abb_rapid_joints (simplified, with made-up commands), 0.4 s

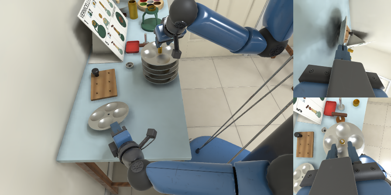R joints -5 -12 132 -37 -105 60, 380 -320 1027, 21 -56 -80, -94 -34 0, 33. L joints -9 8 67 77 -48 -3, 562 -27 890, 47 -81 -34, 18 -29 94, 3. Torso joints 777. Base. Camera 414 275 1442, 5 -61 -79, -100 0 -6
T_ROB_R: MoveAbsJ [-4.9,-12.0,132.2,-36.9,-105.4,60.0], v10, fine, tool0;
T_ROB_R: g_MoveTo 32.6;
T_ROB_L: MoveAbsJ [-9.2,7.7,66.9,76.9,-48.2,-2.9], v10, fine, tool0;
T_ROB_L: g_MoveTo 2.5;
Set_torso [776.7];
Set_base [0.0,0.0,0.0];

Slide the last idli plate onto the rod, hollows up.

T_ROB_R: MoveAbsJ [-4.0,-8.9,130.7,-35.5,-105.5,55.7], v40, fine, tool0;
T_ROB_L: MoveAbsJ [-9.3,7.7,67.0,77.0,-48.2,-2.9], v10, fine, tool0;
T_ROB_L: g_MoveTo 0.3;
Set_base [0.2,-0.2,0.0];
